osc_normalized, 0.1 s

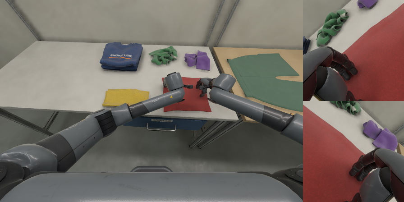R 595 -314 839, 4 0 -100, 100 -2 4, 51, tips 17 13 123, 27 81 125, 6 81 124, -16 81 121. L 602 -119 839, 2 1 -100, -100 1 -2, 52, tips 17 -13 124, 27 -81 125, 6 -81 125, -16 -81 121. Base. Head 0 55. Camera 120 1 1402, 58 0 -82, 0 -100 0

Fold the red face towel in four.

[0.000, 0.000, 0.000, 0.000, 0.000, 0.000, 0.12, 0.000, 0.009, 0.000, 0.000, -0.006, 0.000, 0.000, -0.009, 0.000, 0.000, -0.006, 0.000, 0.000, 0.000, 0.000, 0.000, 0.000, 0.000, 0.12, 0.000, -0.007, -0.003, 0.000, 0.000, 0.000, 0.000, 0.009, -0.003, 0.000, 0.006, 0.000, 0.000, 0.000, 0.000, 0.000, 0.000]
